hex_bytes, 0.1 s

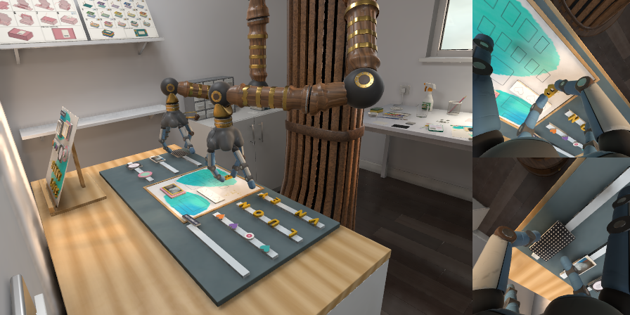R -304 450 1336, 0 100 0, -79 0 -61, 65, tips 0 -43 179, 144 0 160, 0 42 179, -143 0 160. L -56 434 952, 0 100 0, 80 0 60, 26, tips 0 23 179, 134 0 166, 0 -23 179, -134 0 167. Base. Camera 505, -2 36 93, 100 6 0

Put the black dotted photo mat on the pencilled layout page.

800800800800800800AA38008008008008008008008008008008008008567ED837800800800F10800800800800800800800800800800800800800800800
